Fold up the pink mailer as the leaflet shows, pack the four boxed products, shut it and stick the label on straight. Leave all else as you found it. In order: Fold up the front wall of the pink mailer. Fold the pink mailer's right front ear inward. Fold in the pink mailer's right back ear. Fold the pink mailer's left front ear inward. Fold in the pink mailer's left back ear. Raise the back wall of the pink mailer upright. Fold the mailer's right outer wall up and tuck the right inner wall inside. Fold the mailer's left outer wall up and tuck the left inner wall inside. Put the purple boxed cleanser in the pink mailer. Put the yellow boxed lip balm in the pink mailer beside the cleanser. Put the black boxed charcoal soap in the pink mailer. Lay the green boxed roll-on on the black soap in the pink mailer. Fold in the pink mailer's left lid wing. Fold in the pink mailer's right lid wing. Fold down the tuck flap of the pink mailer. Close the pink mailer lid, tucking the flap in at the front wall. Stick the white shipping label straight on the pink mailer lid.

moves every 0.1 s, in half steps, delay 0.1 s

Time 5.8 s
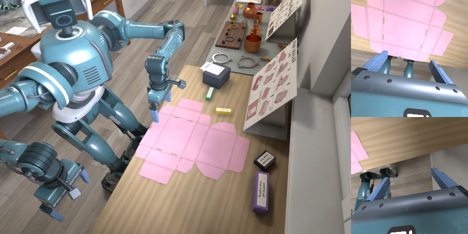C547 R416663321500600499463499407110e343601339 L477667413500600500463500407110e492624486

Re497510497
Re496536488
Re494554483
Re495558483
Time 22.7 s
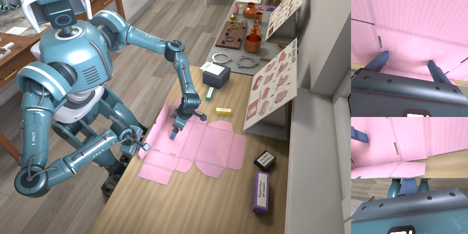C547 R448711395512595529468531410000e384655331 L489712424469594512464500407103e490650490

R580502468
R585502484
R581502511
R574502536
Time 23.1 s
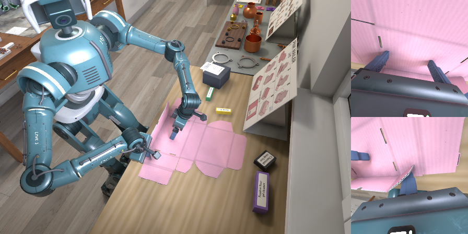C547 R460712389510595530468531411000e392655333 L489712424469594512464500407103e490650490

R550502561
R522502574
R494502574
R474502565
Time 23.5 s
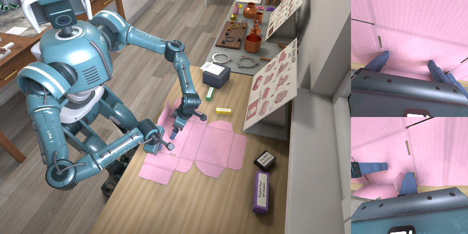C547 R470712398510595529468531410000e405660339 L489712424469594512464500407103e490650490

R475504540
R494502511 L494536504500498500500
R527494478 L495536502498498493500
R556484452499500502500e518476498 L496536501495496485500
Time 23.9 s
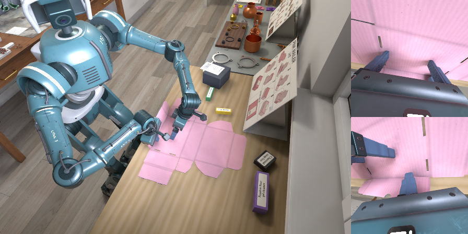C547 R467712409510595529468531410000e407662341 L489712424469594512464500407103e490650491

R562482429493500502500 L498534499492496480500
R552488417488500504500 L498534499493494478500
R543496407485500507500 L501532498491494478500
R540500404482500508500 L501530496492494480500
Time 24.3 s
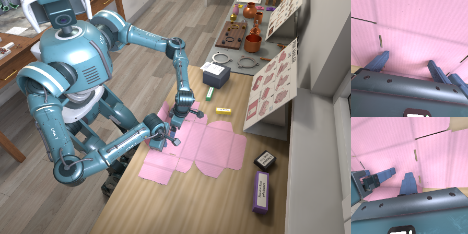C547 R477708396509597525467526409000e410657341 L489713424482598507464500407103e492649495

R540506404480500508500 L501530496496494488500
R541512406478500507500
R544520408476500508500
R545526418478500509500
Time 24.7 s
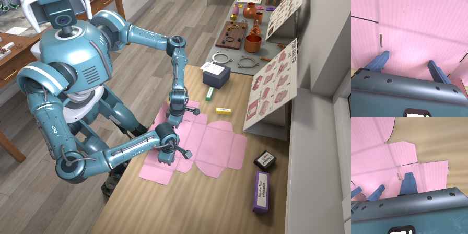C547 R485708376503599511466511407000e414653341 L489713424492600503465500406103e492648497

R532536448485500505500
R513544483
R508532514
R513510528
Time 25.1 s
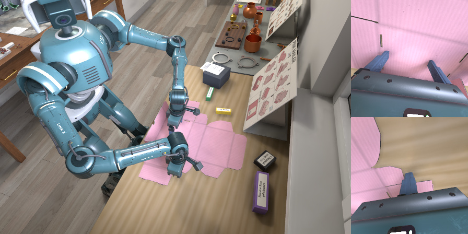C547 R491715365499600500466500406000e420653345 L489713424492600503465500406103e492648497

R513496528
R510484521
R510470525e507482498
R510464531507498498500
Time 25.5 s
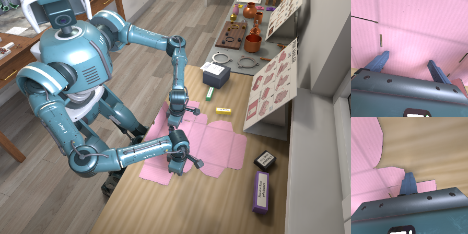C547 R492714367499600498465498406000e422653346 L489713424492600503466500406102e492648497

R515464542517498495500
R519468554527498491500
R525478571534498489500
R529494585536498488500
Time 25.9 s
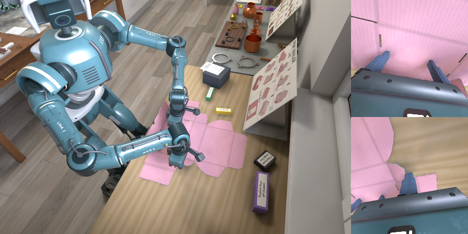C547 R494705371502600505465506406000e422650345 L489713424493600502466500406102e492648497

R528502576535500487500
R525508567532500488500 L501528503
R522524555522500493500
R518538543
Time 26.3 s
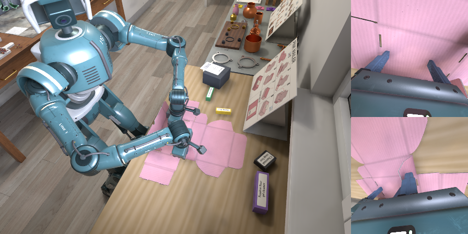C547 R499704386509596526468528410000e423655348 L489713424492600502466500406102e492648497

R513546528
R509544516
R504530506
R502514501
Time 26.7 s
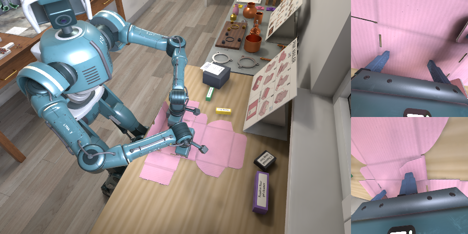C547 R502712395511594532468534412000e425659352 L489713424492600502466500406102e492648497

hold
hold
R502466490491498507500e514468497
R499424485481496512540
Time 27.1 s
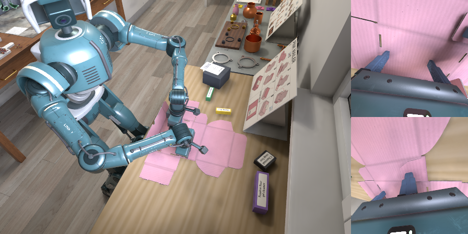C547 R502713395511594532468534411000e425660353 L489713424492600502466500406102e492648497

R490408492476496519540
R473430509478496524540 L501522503499498502460
R468462522485496524540 L504484508500496500460
R469490533490498522540 L504442518496496499460
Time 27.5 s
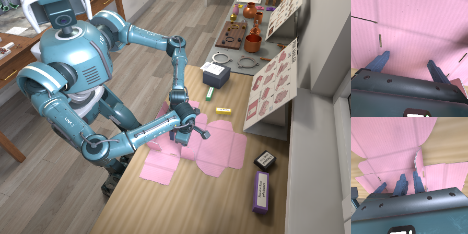C547 R498696395497599517468515407025e431649354 L489713424492600503467500406094e492648497

R465506536493498519540 L500410534486496497460
R464510540494498517540 L493412555480496497460e514456595
R463532544494498517540 L476432570477498498460e505470615
R464554546496498518536 L457452576477500500460
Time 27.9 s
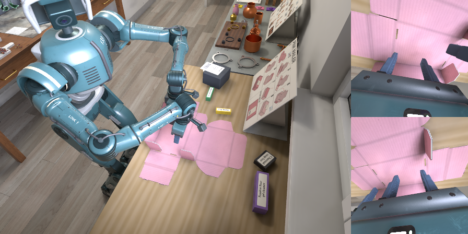C547 R491697402484598512467506406061e435648358 L488697433495600493469491405057e495642509

R470574542496498516500 L440472578480500503460
R479580533498500512500 L428490576483500506460
R486578520 L419500575485500507465
R492562510 L423508572485500505500
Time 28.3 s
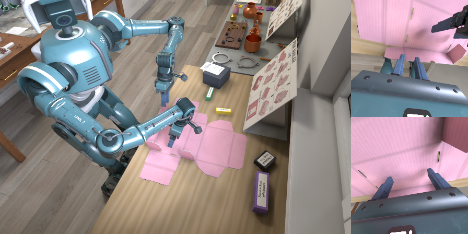C547 R485712410474596509468500405092e437655364 L475692449493597478469477408021e492641533

R496538505500500500500 L441536557488500504500
L470570540492500505500
L505588521e476528532
L531584507e488524510
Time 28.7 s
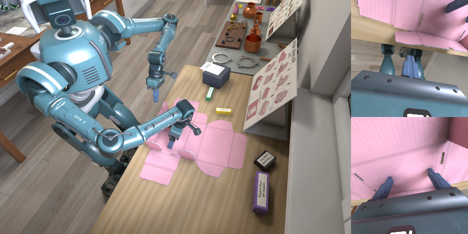C547 R485714411474596508468499405092e437657366 L465701460490595470470469410000e483645549

L559554496e499510497
L577522488
L584504475
L578500461
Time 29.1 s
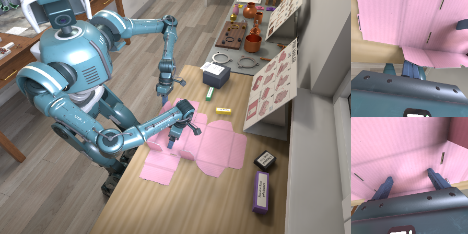C547 R485714411474596508468499405092e437657366 L477711459490595470470469410000e482648550

L560500441
L536502426
L503502422
L474500426e522508429
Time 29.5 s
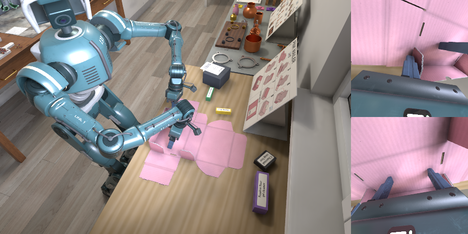C547 R485714411474596508468499405092e437657366 L487710446490595471470469410000e488649539

Re497510501 L450500444
L441502463
L457502484
L487502495
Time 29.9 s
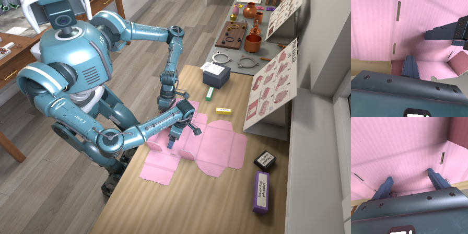C547 R485714411474596508468499405092e437656365 L477710436491595470470469410000e491651527

L533494503502500501500
R496538505501500498500 L572486507
R495540502496500488500 L593482519507500498500
R495540502493500474500 L596488533512500496500
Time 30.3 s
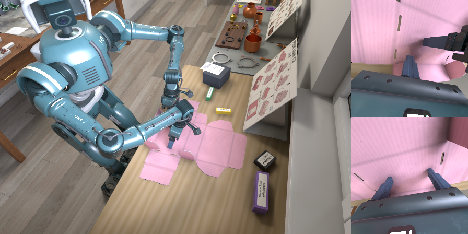C547 R485714411476597508468499405092e437656365 L485708436491595471470470409000e491650527

R495540502491500467500 L592496544517500495500
R493538502489500466500 L590502550519500494500
R493536502490500469500 L590506550522500493500e506476496
R493534502492500469500 L591510548524500492500
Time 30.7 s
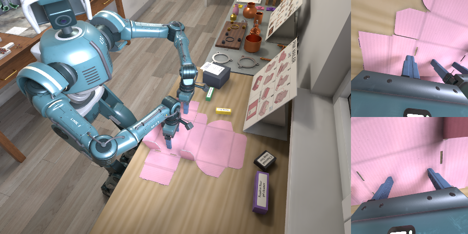C547 R485715411502600499468499405092e432657359 L504706446494598483469482407000e492646529

R493534502490500469500 L592516544524500492500
R493532502491500471500 L586524538522500493500
R493534502495500483500 L554536522515500495500
L520542503
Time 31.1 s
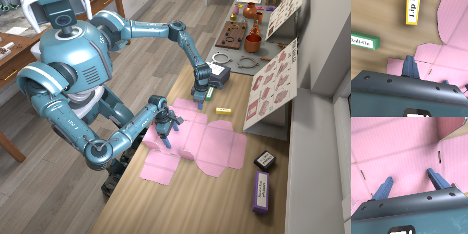C547 R485714411525597491468499405092e429657355 L521710455499600499469499405000e493643525

L498532482
L493510468
L491494471
L497482486
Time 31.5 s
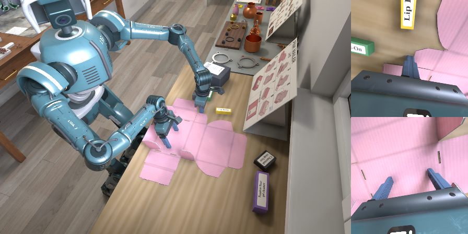C547 R485714411526596491468499405092e428658355 L521714452500600500469500405000e493645520

L496468482
L493462474495500502500
L490462462485500505500e502486501
L486466450473502509500e502488507
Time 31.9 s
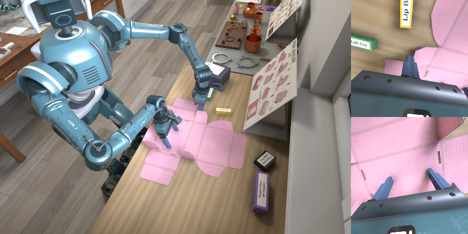C547 R485714411526596491468499405092e428658355 L521707450500600501469501405000e494643519

L480476433466502511500e499506502
L473490418464502512500e498518493
L475504423466500511500
L480508433469498510500
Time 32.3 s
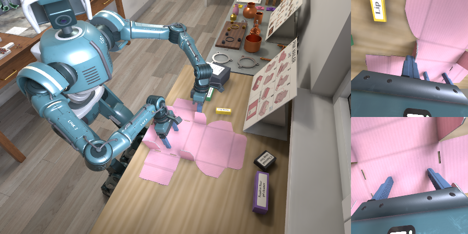C547 R485714411526596491467499405092e428658355 L516702437493597479469478408000e494643519

L484524445480498508500
L487538455
L492546469
L496544482
